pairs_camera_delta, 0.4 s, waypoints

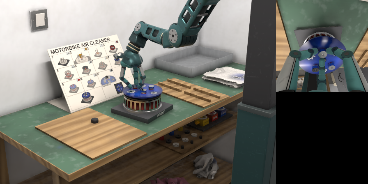R -14 -34 1831, 12 91 39, 93 -24 27, 29, tips 0 -22 151, 19 11 152, -21 12 152. Base. Camera 1541, 0 -93 -36

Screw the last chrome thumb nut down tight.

position x=+2 y=+0 z=-1 rotation rx=-0.4 ry=-49.5 rz=-18.5 grip=+2 thumb thumb_x=+0 thumb_y=-1 thumb_z=+1 index index_x=+2 index_y=+1 index_z=+1 middle middle_x=-1 middle_y=+1 middle_z=-1 | base forward=+0 left=+0 turn_left=+0.0
